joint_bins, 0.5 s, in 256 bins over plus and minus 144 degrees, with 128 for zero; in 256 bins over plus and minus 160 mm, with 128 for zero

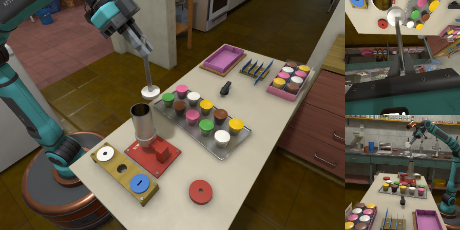R joints -8 -7 73 -1 76 2, 649 82 407, 60 7 -79, -11 99 0, 11. Base. Camera 898 -290 642, -31 61 -73, 91 41 -4

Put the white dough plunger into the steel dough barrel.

130 126 133 129 125 127 0 128 128 128
